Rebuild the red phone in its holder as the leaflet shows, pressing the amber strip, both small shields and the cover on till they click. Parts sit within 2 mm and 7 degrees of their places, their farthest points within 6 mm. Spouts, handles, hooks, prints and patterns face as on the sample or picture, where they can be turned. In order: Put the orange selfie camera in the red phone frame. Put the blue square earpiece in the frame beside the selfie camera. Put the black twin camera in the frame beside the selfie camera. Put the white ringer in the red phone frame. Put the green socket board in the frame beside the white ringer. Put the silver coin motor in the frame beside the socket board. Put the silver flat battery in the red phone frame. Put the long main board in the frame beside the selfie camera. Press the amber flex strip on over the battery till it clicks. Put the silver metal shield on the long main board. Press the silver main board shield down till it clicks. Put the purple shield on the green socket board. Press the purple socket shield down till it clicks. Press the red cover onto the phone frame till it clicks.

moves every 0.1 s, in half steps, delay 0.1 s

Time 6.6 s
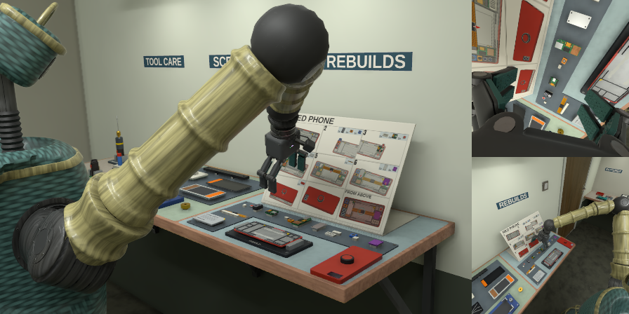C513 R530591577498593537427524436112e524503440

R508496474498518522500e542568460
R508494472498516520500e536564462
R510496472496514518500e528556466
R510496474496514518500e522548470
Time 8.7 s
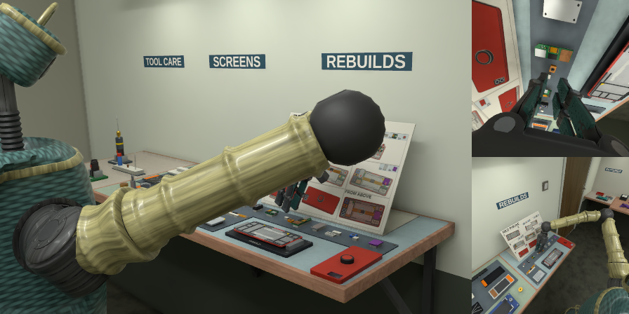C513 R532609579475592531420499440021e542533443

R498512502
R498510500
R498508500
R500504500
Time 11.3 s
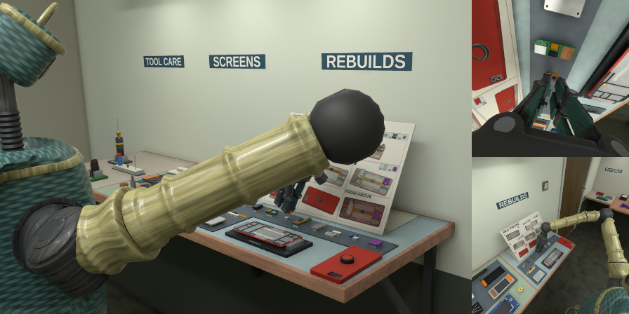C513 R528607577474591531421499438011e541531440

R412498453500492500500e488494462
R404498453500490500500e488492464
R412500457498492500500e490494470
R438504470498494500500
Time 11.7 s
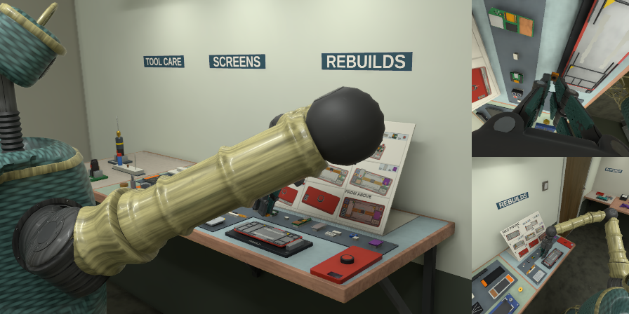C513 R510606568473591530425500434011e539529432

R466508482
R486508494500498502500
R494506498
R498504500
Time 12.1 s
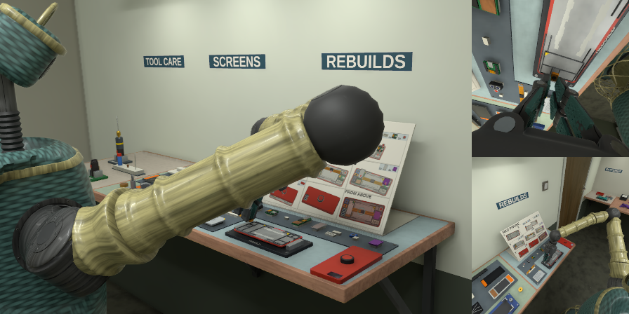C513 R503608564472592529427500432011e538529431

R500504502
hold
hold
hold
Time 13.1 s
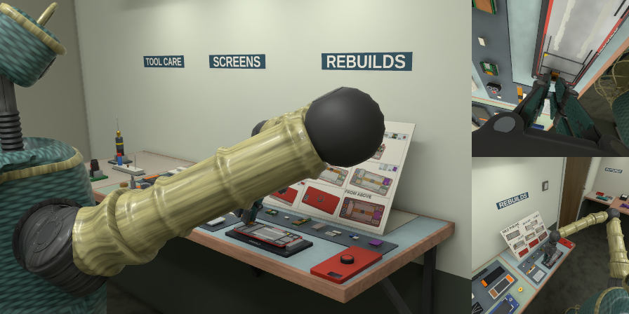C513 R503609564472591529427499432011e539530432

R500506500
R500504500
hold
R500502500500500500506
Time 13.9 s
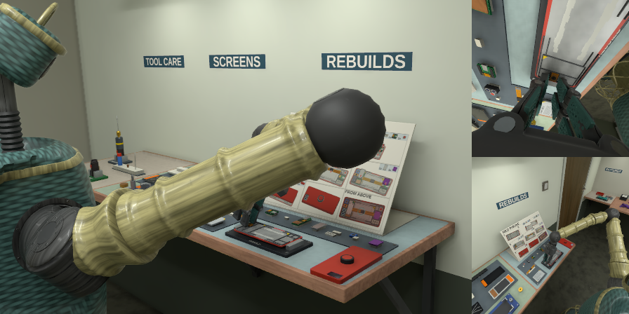C513 R503611564472591529427499432017e539530432

hold
R500496502
R500490502
R502482500500502500500
R508478498500506500500
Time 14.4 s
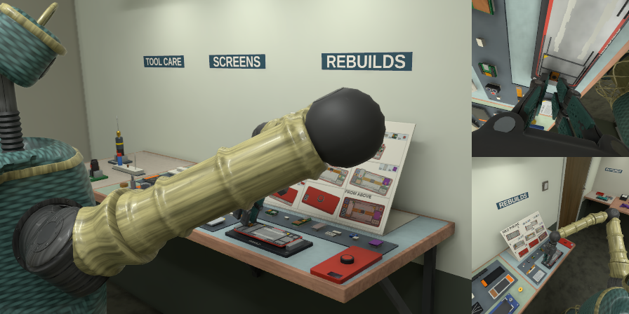C513 R503609564472591529427499432017e538529431

R528484492500518500500
R550494488500530500508
R572498483500542500500e488502458
R588498479500552500500e484502452
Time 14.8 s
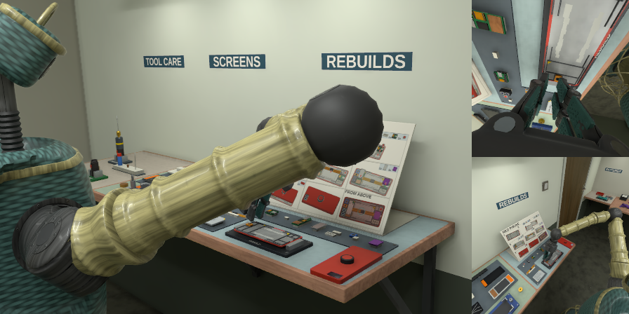C513 R511607562477591534416499445026e536529424

R594500477500556500500e482498456
R594498477500558498500e482492464
R594498477500558498500
R596500477500558498500
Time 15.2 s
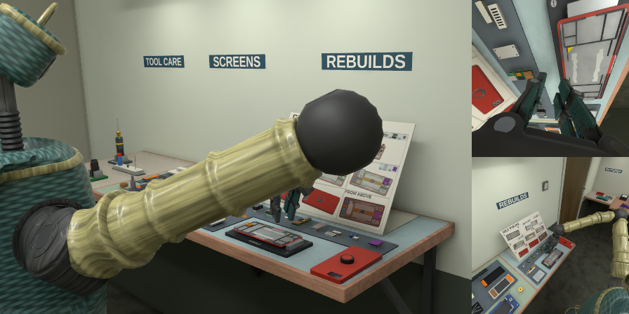C513 R532607557493591540401499485025e533528416

R596500477500558498500
R594498477500558498500e486482494
R594498477500558498500e488482500
R594498477500556498500e490478510
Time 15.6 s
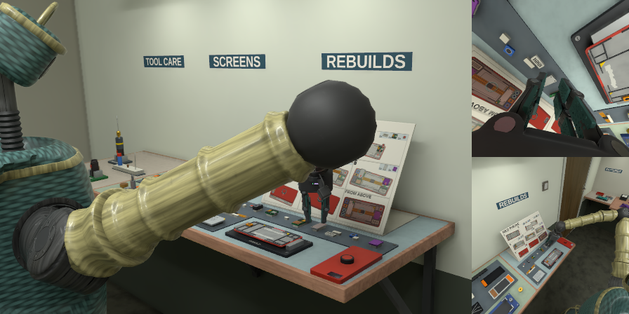C513 R553607552511591540404499528025e530525414

R586500479500552498500e492476516
R572502483500544498500e494476518
R546506488500528498500e498484516
R524510496500516498500e502492512
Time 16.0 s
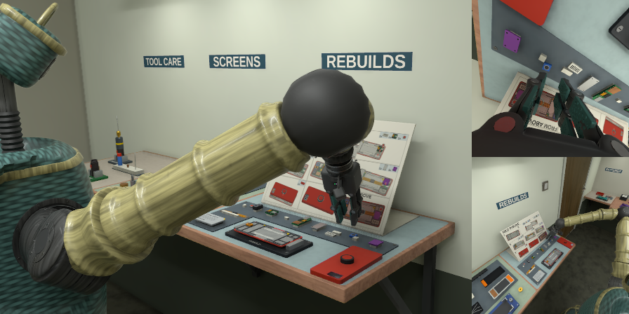C513 R570607548524591534419499559025e529521416

R508516500
R500518500
R498516500
R498512500
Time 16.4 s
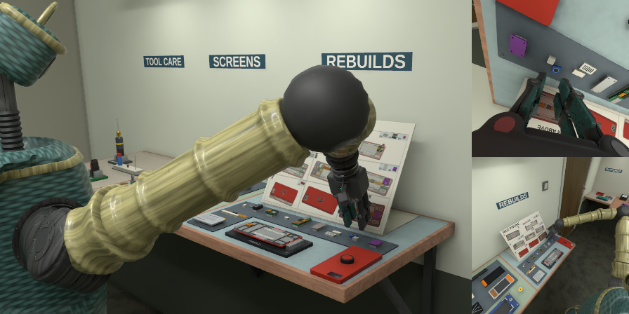C513 R572611548526591532422500563025e529521418

R500508502
hold
hold
R498500500
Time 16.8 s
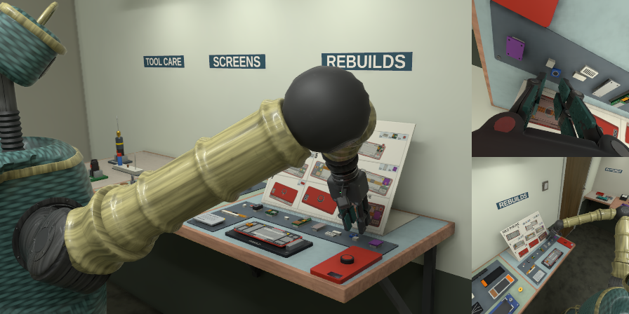C513 R572612548526591532422500563025e530521418

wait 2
R498502500
R498508500498500500500
R498510500
R498510502
R498506500
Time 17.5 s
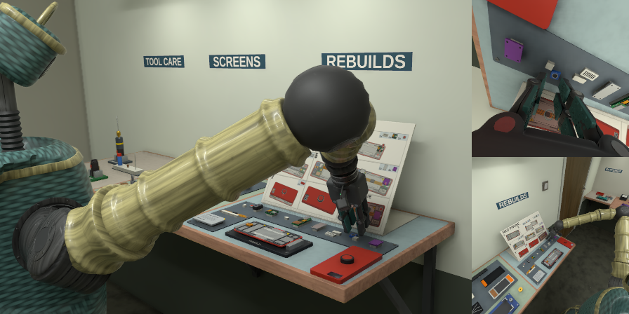C513 R572614548526591532422501563025e530521419

R498502500
R498500500
R498500500500500500486
hold
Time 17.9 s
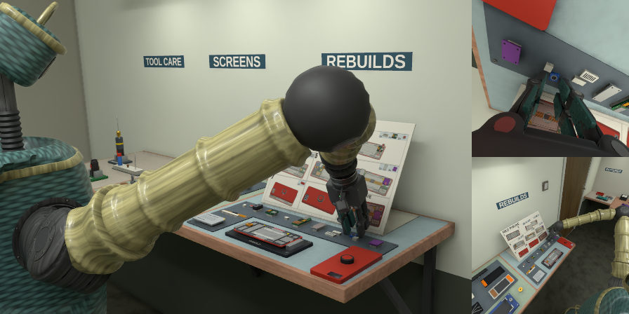C513 R572615548526591532422501563022e530521419

hold
R500500502
R500498502
R500494500
R498486500
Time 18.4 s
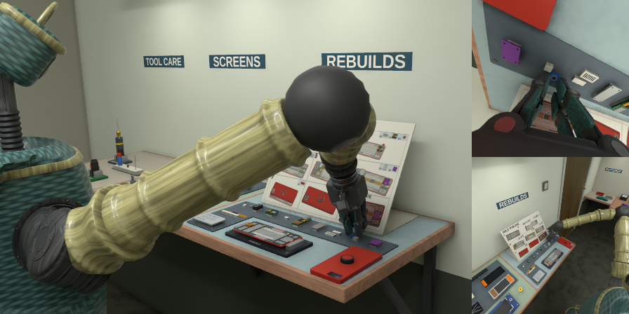C513 R572615548526591532422501563015e530521419

R498472502e496500492
R494460504
R478466508
R456478516500502500500
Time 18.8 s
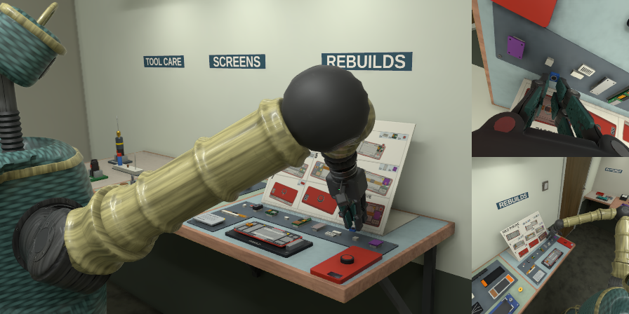C513 R571608548526591532422500563015e528519418

R428490525500506500500
R408496531500506500500e486460532
R398498533500506500500e486460538
R396500533500508502500e484456544
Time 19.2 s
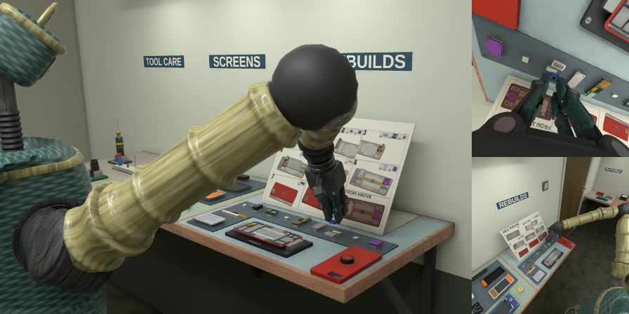C513 R554606553528591531425501566015e525511424

R398500533500508502500e480454552
R396500535500506500500e478454556
R396500535500506500500e476454562
R398500533500506502500e475454564
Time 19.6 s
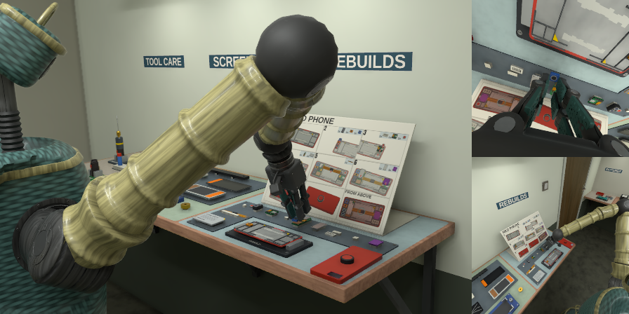C513 R532606560530591529429501570015e519500437

R406500531500506502500e476458562
R420502525500504502500e476464558
R448504518500502502500e486480540
R472506510e496492522
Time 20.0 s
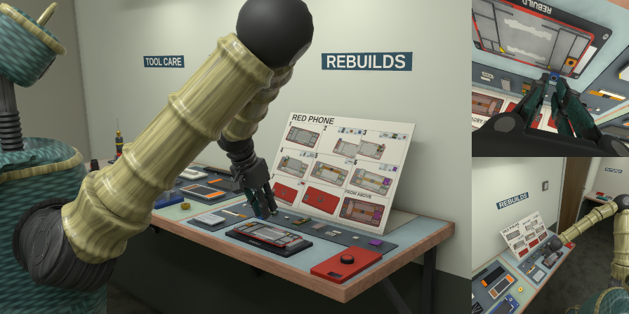C513 R513606566531591528432501573015e514492449

R492508504e502500510
R498508500500500500500e502502504
R500504500
R500502500
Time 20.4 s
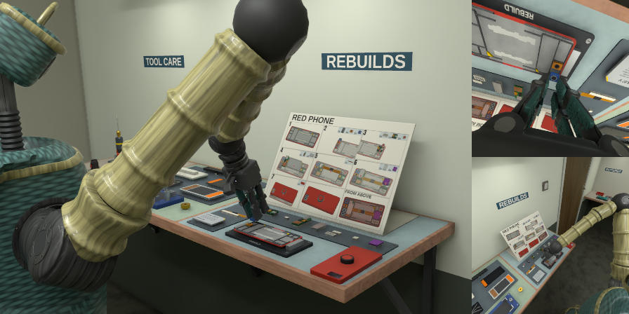C513 R511608567531591528432501573015e514492451

hold
hold
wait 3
R500504500
R500506500
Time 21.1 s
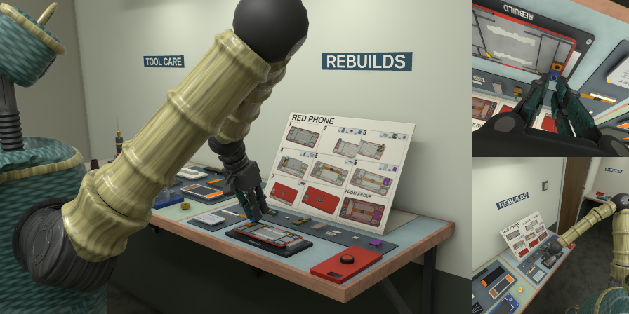C513 R511609567531591528432501573015e514492451

R500508500
R500508500
R500506500500502500500
hold
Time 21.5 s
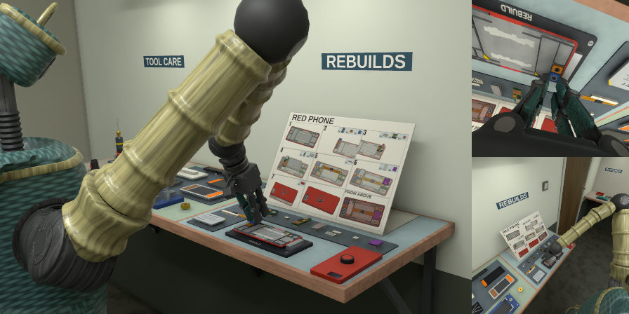C513 R511610566531591527432501574015e515492452

R498502500500500500500
R498502500500500500510
R498502500500500500506
hold
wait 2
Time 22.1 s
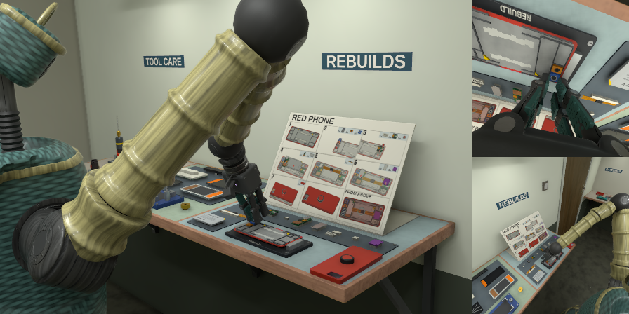C513 R511610566531591528432501574015e515492452

hold
hold
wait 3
R500496500
R500490500
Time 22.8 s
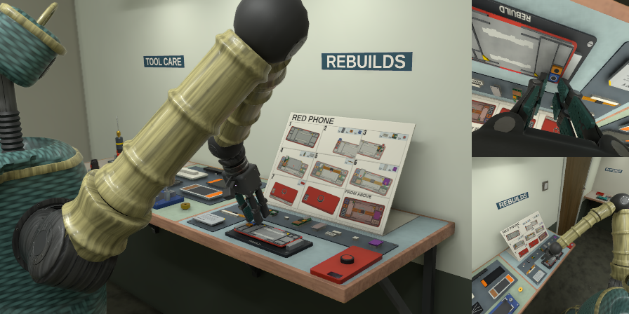C513 R511610566531591527432501574021e515492452

R500482502
R500480510
R504486530e502500520
R508494552500500500503e508502546
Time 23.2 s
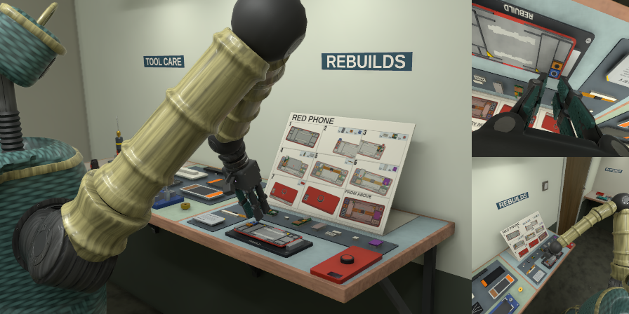C513 R511607568531591528432501574021e514491453

R509500576e507502572
R509500594500500502500
R511500600
R513500600e501512590
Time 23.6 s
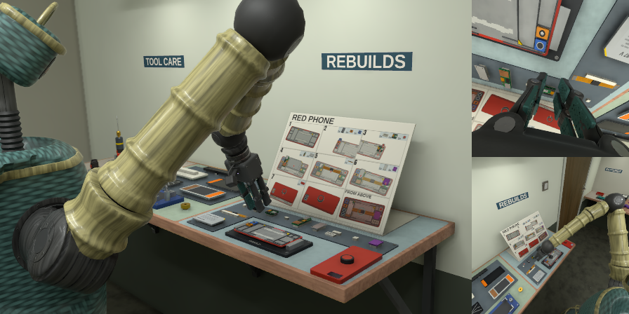C513 R513607585530592527433501574024e515492471

R511500586500498500500e503516578
R507502570e502514562
R506504542e502510538
R502508518
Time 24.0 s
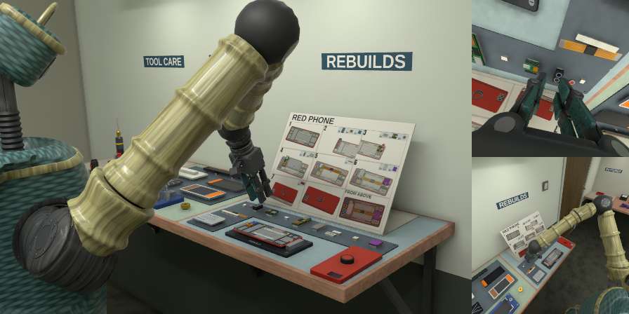C513 R515607603530592526432501573024e515495484

R500506504
R500508502
R500508500500500500500
R500508500
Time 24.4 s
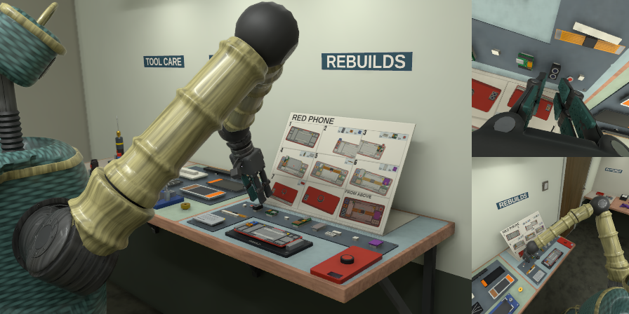C513 R515609604530592527432501573024e515496486

hold
hold
hold
R500504500
R500510498
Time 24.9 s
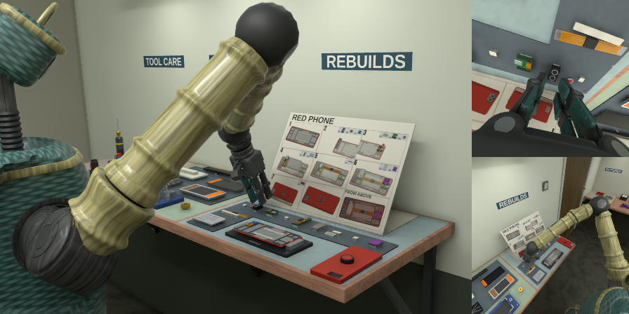C513 R515610604530592527432501573024e515496486

R498512498
R498512498
hold
R500504500
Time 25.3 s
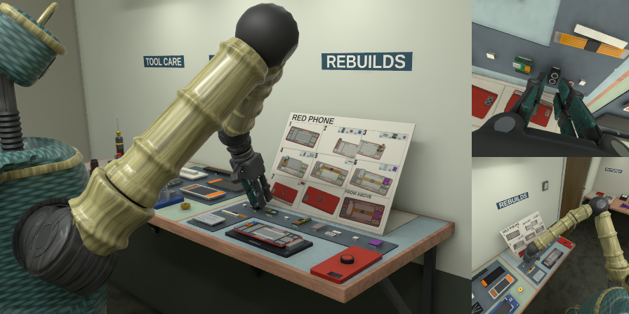C513 R515612603530592527432501573024e515496487

hold
R500500500500500500486
hold
hold
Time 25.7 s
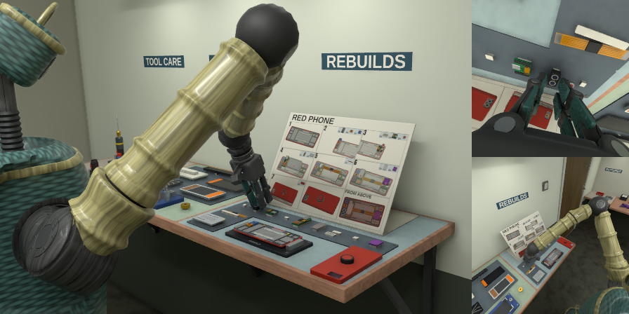C513 R515613603530592527432501573015e515496487

hold
hold
R498494500
R498488500
R500476500e500496488
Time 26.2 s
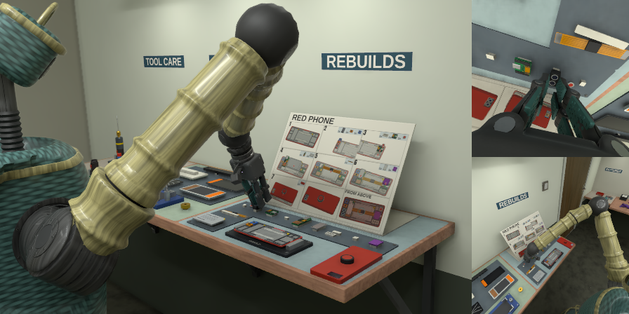C513 R515611603530592527432501573015e515496487

R498468494e498494480
R492474472e496488466
R484484448e494486450
R479492422e495484432
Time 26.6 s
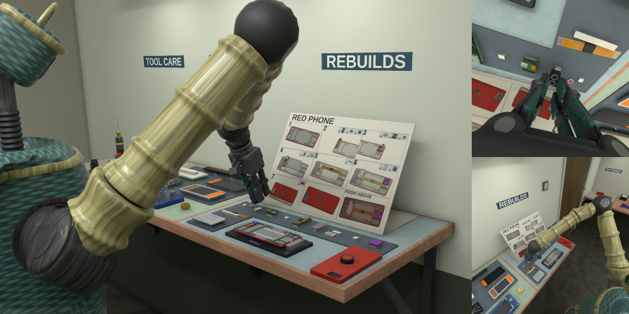C513 R514606598530592527432500573015e515493479

R473498402e493484416
R469498392e493486408
R469498392e491490406
R471500398e491494408
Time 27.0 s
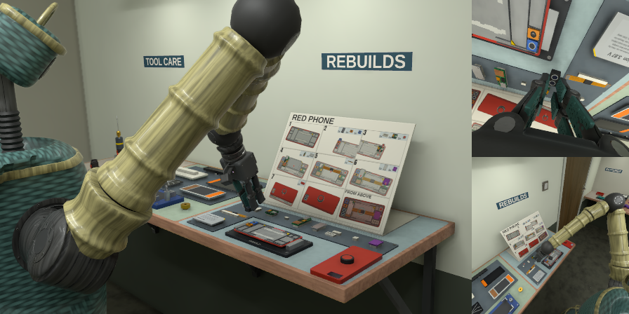C513 R508606575530591528432500573015e513490459

R473502408e491500416
R481504432e494502440
R488506460e496502468
R496508486e500502492
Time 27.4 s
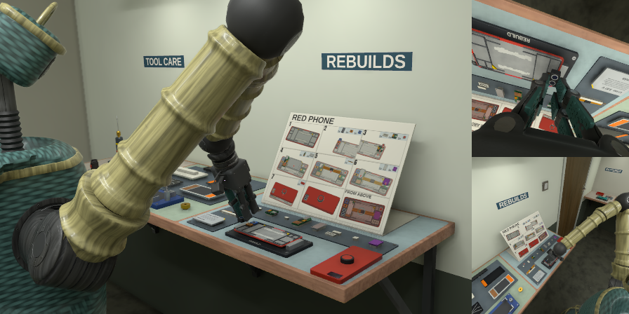C513 R504606560529592527432500573015e512490445

R500508498e502502502
R500506500e502502504
hold
hold
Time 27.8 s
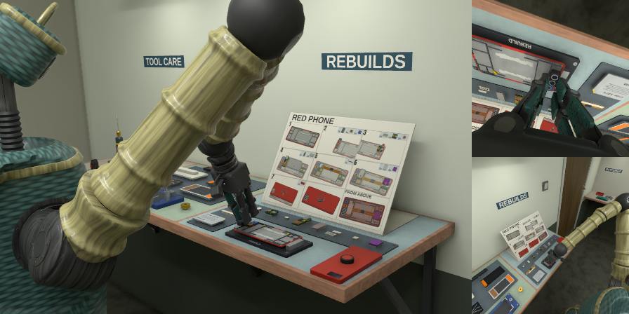C513 R504607560529592527432500573015e512491445

hold
R500502500
hold
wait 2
R498504500
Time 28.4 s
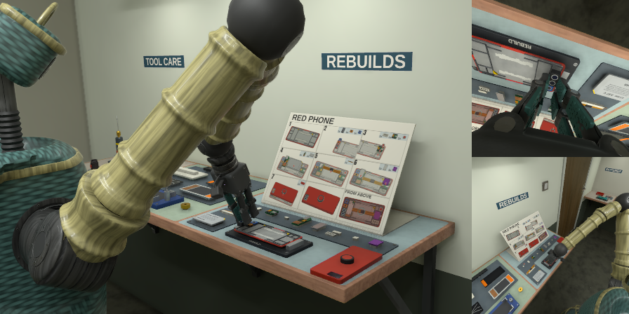C513 R504608559529592527432500573015e512491445

R498508500
R498510500
R498510500
R498506500
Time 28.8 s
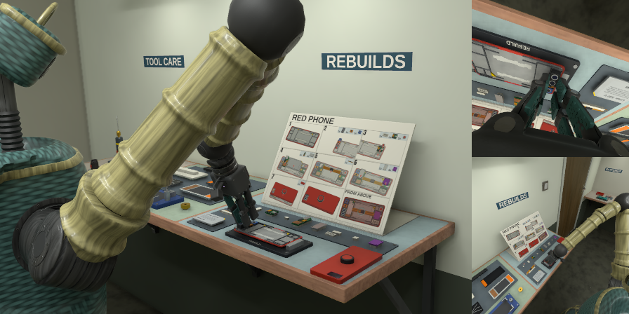C513 R503610559529592527432500573015e513491447

hold
R498502500
R500502500500500500510
R500502500500500500506
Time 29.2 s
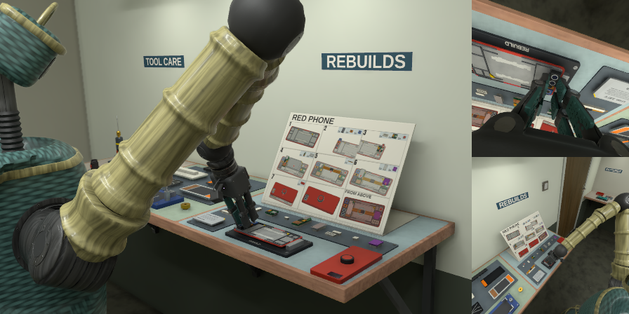C513 R503610559530592527432500573015e513491447

hold
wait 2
R498498500
hold
hold
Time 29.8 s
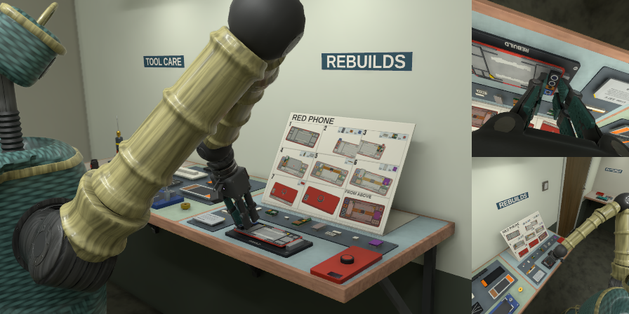C513 R503610559530592527432500573021e513491447

hold
R500494502
R500490502
R502484500
R510480498
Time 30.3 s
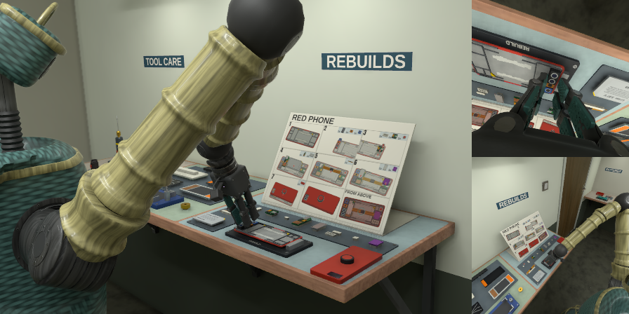C513 R503608559530592527432500573021e512490446

R534486494500502500500e508514472
R562494488500502500515e518526464
R586500485498502500500e524534456
R600500483e526538454
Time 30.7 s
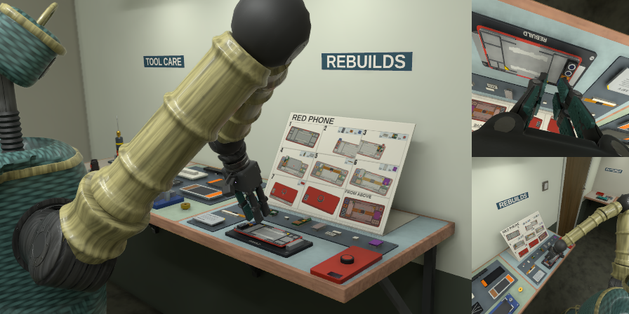C513 R516607557530592526433501574035e515495438

R606498483500502500500e524538456
R608500481500504500500e522536460
R606500481500504498500e520536466
R604500483e520534472
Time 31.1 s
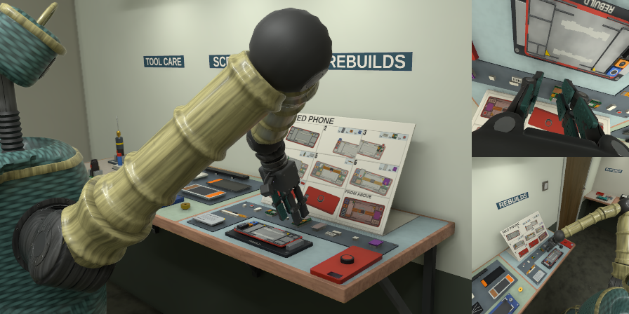C513 R539607554529592525434500575036e521504429

R598500485500502498500e518530478
R584502487e514526484
R556508490500502498500e510518492
R528510494
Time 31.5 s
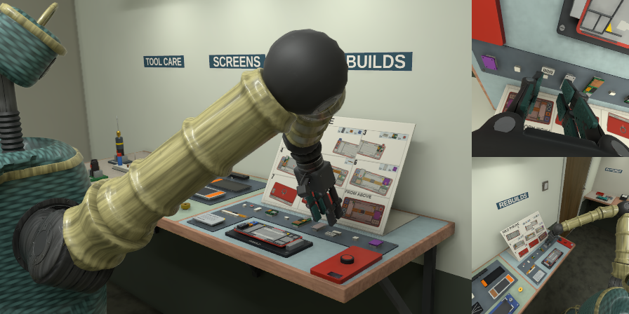C513 R557608551530592525435500576036e524510425

R508514498
R500516502
R498516502
R498512502
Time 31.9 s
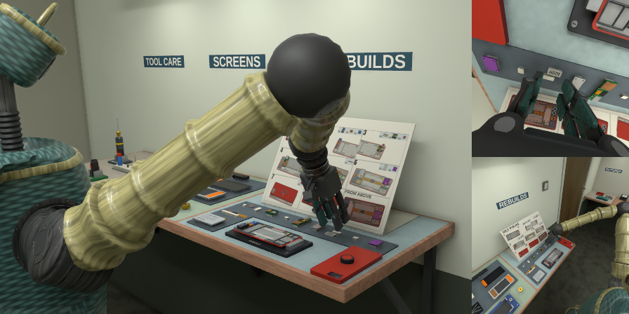C513 R558611551531592525435501576036e525510426

R500508500
R500504500
hold
hold
